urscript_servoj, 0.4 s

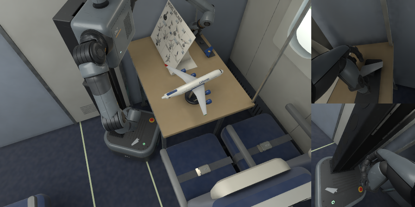R joints 23 35 -112 68 -64 23 50, 76 -109 646, -2 1 -100, -72 69 2, 0, tips 17 39 107, 24 50 108, 6 44 69, -13 41 61. L joints 43 70 -82 52 -97 82 -19, 384 587 874, 3 15 -99, 96 -29 -2, 28, tips 17 -16 108, 27 -77 109, 6 -44 75, -13 -40 67. Torso joints 813. Base. Camera 530 -736 1939, -20 51 -84, 96 27 -6
servoj([0.3995, 0.6125, -1.9479, 1.1894, -1.1142, 0.3942, 0.8709]) # right
rq_move(255) # right
set_thumb([0.017, 0.039, 0.107]) # right
set_index([0.024, 0.050, 0.108]) # right
set_middle([0.006, 0.044, 0.069]) # right
set_ring([-0.013, 0.041, 0.061]) # right
servoj([0.7419, 1.2229, -1.4323, 0.9018, -1.6982, 1.4384, -0.3403]) # left
rq_move(180) # left
set_thumb([0.017, -0.016, 0.108]) # left
set_index([0.027, -0.077, 0.109]) # left
set_middle([0.006, -0.044, 0.075]) # left
set_ring([-0.013, -0.040, 0.067]) # left
set_torso([0.813])
set_base([0.000, 0.000, 0.0000])

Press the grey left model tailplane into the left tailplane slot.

set_thumb([0.017, 0.040, 0.106]) # right
set_index([0.024, 0.049, 0.107]) # right
servoj([0.7330, 1.1901, -1.4337, 0.8597, -1.6994, 1.4226, -0.3495]) # left
set_base([0.000, 0.000, 0.0002])
